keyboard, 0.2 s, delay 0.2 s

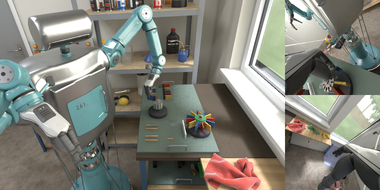R -224 363 340, 0 100 0, 81 0 -58, 96, tips 15 -12 123, 21 106 124, 4 106 125. L 9 609 991, -1 100 -4, 50 4 87, 0, tips 15 -38 124, 16 -54 125, 6 -45 63. Base. Camera 1541, -3 52 85, 100 6 0

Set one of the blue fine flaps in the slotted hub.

L> d1
